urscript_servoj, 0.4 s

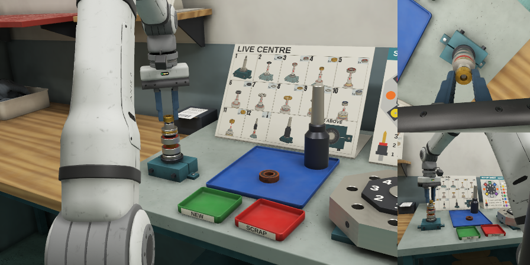R joints -32 24 91 0 66 168, 524 290 154, 0 0 -100, -69 72 0, 25. Torso joints 425. Base. Camera -218 -379 446, 75 58 -32, 60 -80 -6
servoj([-0.5584, 0.4123, 1.5855, 0.0007, 1.1434, 2.9390])
rq_move(197)
set_torso([0.425])
set_base([0.000, 0.000, 0.0000])

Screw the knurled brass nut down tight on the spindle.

servoj([-0.5573, 0.4105, 1.5888, 0.0003, 1.1420, 2.9408])
rq_move(162)
